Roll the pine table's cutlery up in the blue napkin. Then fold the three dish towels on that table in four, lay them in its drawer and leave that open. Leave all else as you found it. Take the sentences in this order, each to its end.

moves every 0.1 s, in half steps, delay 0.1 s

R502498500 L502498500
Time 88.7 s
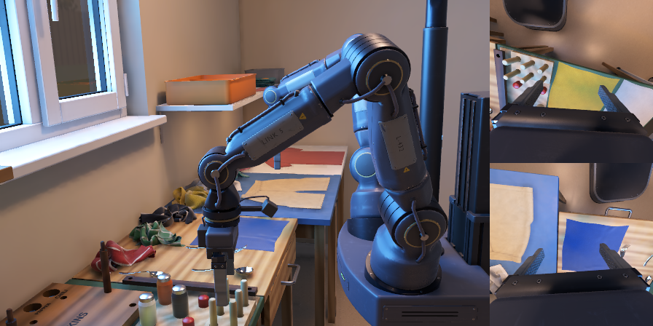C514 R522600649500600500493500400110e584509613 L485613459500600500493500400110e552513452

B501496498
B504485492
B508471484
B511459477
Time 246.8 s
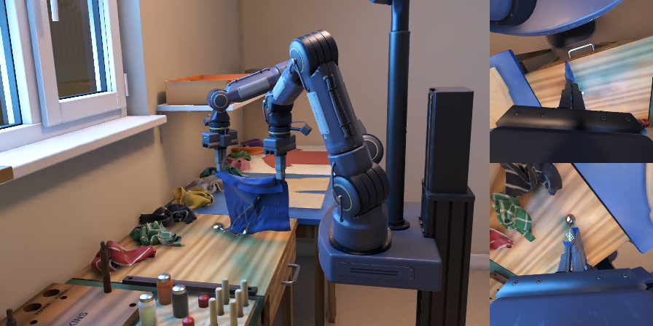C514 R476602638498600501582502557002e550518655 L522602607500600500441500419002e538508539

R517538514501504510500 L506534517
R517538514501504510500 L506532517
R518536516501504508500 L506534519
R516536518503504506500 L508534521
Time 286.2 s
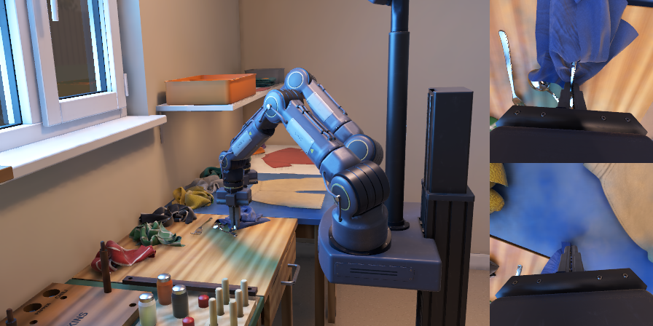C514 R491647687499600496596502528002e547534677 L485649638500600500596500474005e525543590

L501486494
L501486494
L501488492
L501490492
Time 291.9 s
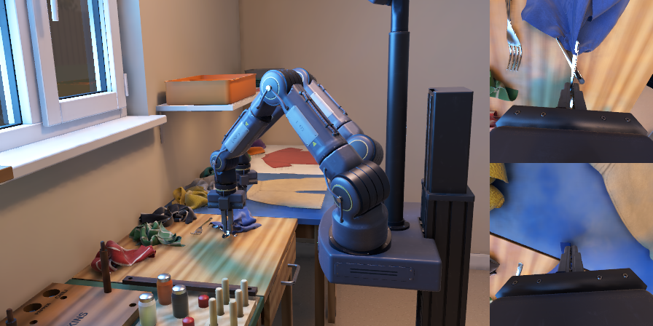C514 R491647685499600495596503528002e547534678 L480643610500600501598500483005e522529574

L496498477
L498498478
L499500476
L497500475
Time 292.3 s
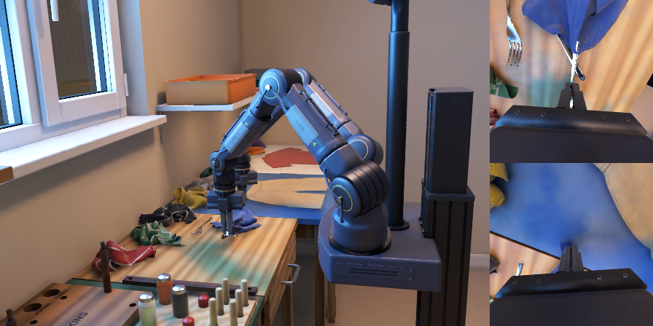C514 R490647685499600494596503528002e547534678 L479643608500600502598500483005e522528572

L497500474496498500500
L500498486
L499498488
L499498488
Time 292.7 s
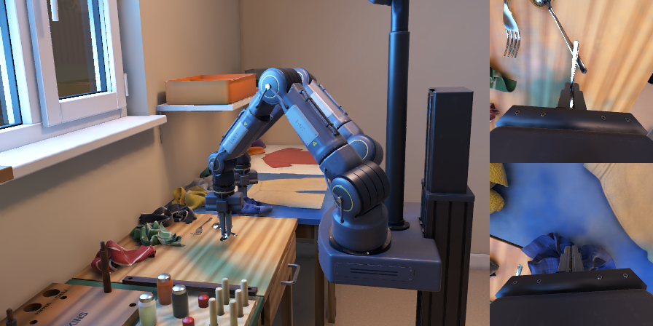C514 R491647687499600496596502528002e547534677 L478643604500600500599500483005e522527571

L499498488
L499498488
L499498488
L499498488
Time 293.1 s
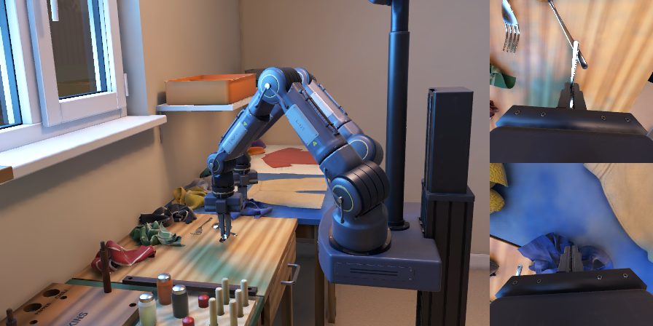C514 R491647687499600496596502528002e547534677 L478643601500600500599500483005e521527570

L499498488
L499498488
L500498486
L500498486
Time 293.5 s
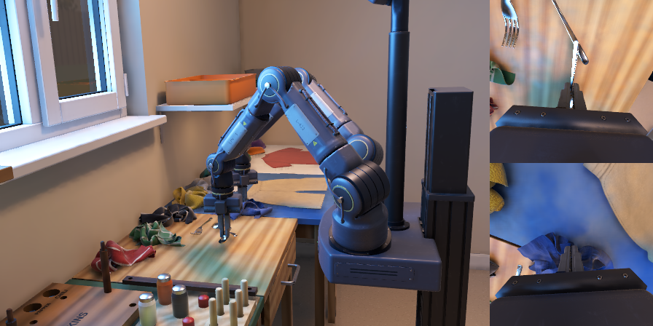C514 R491647687499600496596502528002e547534677 L478643599500600500599500483005e521526569

L499498488
L499498488
L499498488
L499498488
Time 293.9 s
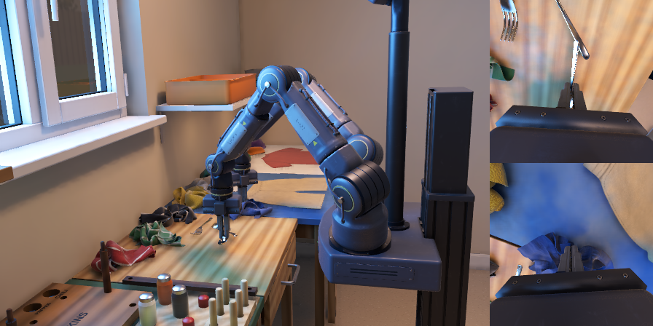C514 R491647686499600496596502528002e547534677 L477643597500600500599500483005e520526567

L501498488
hold
hold
hold
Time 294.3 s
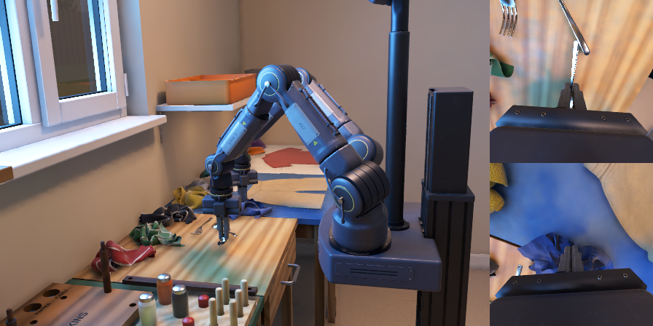C514 R491647686499600496596502528002e547534677 L477643595500600500599500483005e520525566

hold
L514496504500506500500
L527492509500514500500
L542488519500524500500
L552488524500530500500
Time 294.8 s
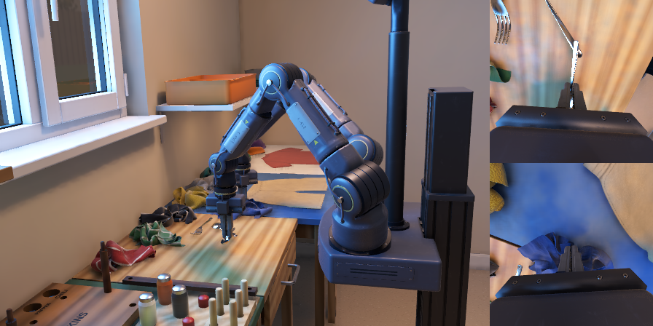C514 R491647686499600496596502528002e547534677 L482642598500600500596500473005e523523567

L553492528500532500500e516490500
L549496530500534500500
L545500531500534500500
L547502533500532498500
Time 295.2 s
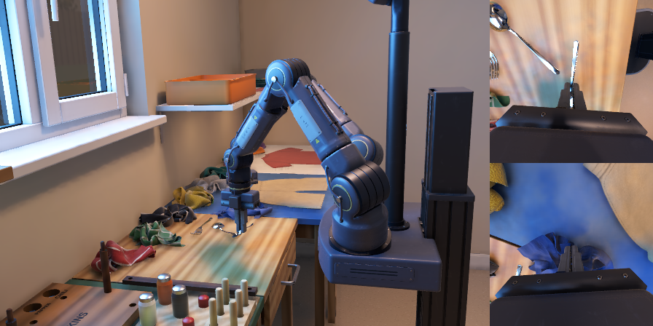C514 R491647686499600496596502528002e547534677 L493641605500600500586500450005e527522568

L545502533502532498500
L542504535502534500500
L542506535500534500500
L541508533500532500500
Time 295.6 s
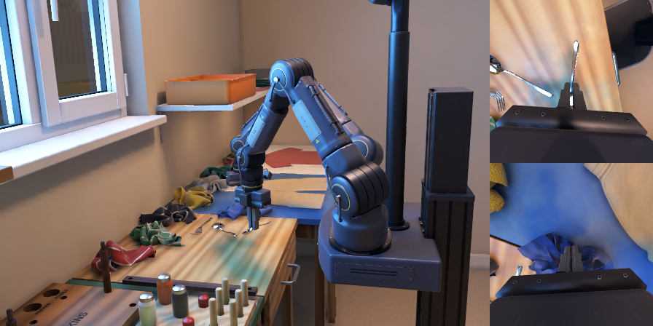C514 R491647687499600496596502528002e547534677 L503642613500600500571499430005e529522571

L541518531502532500500
L535528526502528500500
L522532517500516500500
L510530505500506500500
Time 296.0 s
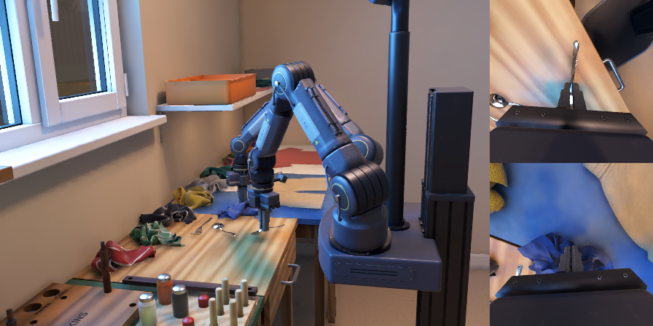C514 R491647687499600496596502528002e547534677 L509648618500600500557500418005e530526577

L504518498
hold
hold
L500498498
hold
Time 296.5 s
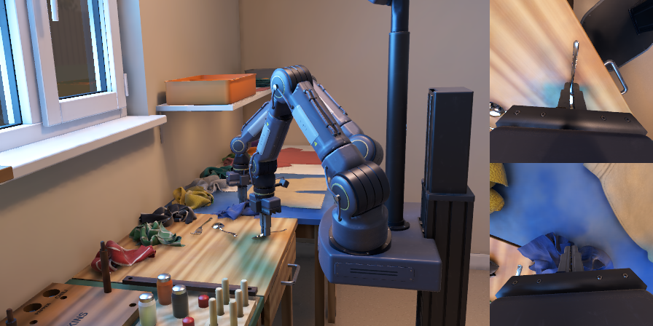C514 R491647687499600496596502528002e547534677 L510650618500600500556500417005e529527578

hold
L500500498500500500515
hold
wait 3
L502498498
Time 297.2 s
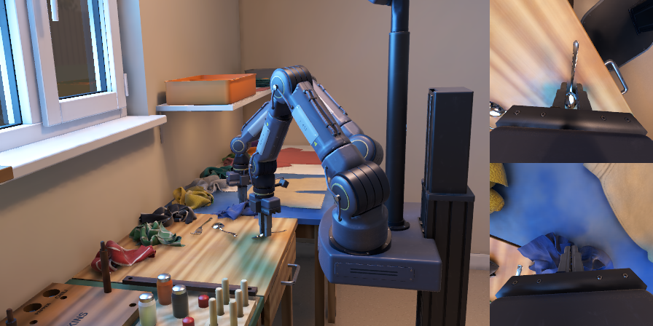C514 R491647687499600496596502528002e547534677 L510650618501600500556500417020e529527578

hold
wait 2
L500480500500504500500
R500498498498500502500 L500460502500512502500
R500496498494502501500 L497452508500522502500
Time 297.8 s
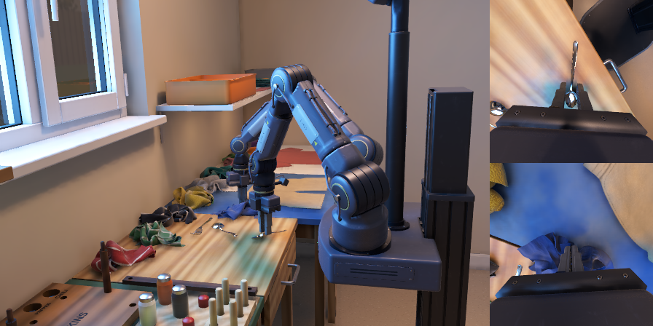C514 R491647686499600495596503528002e547534678 L510645619500600500550500414020e530525576

R500496498492502503500 L497456512500528500500
R500496498492502503500 L495468513500532500500
R502496500492504501500 L496480516500534500503
R500496500492504501500 L496486518500534500500
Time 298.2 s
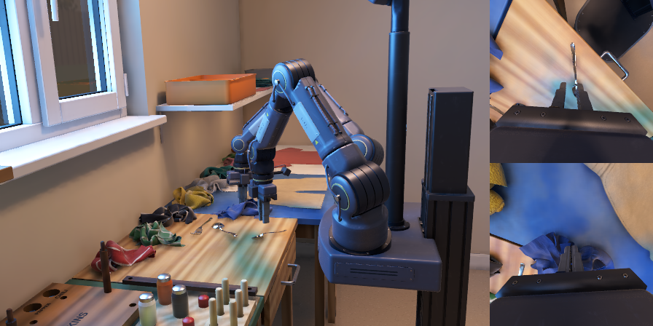C514 R491647687497599489597505525002e549535680 L509639622500600500531500405020e530523573

R500498500492502501500 L498488518500534500500
R500498498494502501500 L498488520502534500500
R502498498494504501500 L498490520500532500500
R500498498494504501500 L496490520500534500500
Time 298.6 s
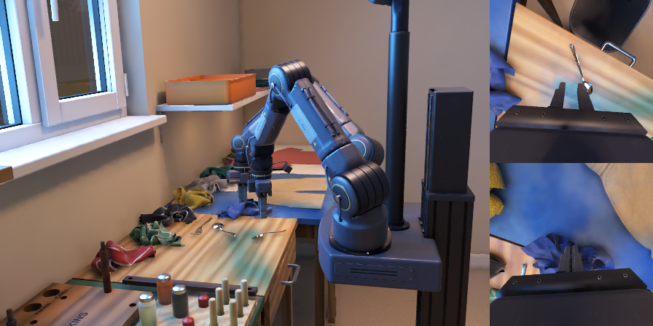C514 R491647687496599484597508523002e550536682 L508637627500600500506500400023e527524573

R500498498492504501500 L498492520500534500505
R502498498494504501500 L500494520500532500500
R502496498494506501500 L498494520500534500500
R500496498494506501500 L498494522502534500500
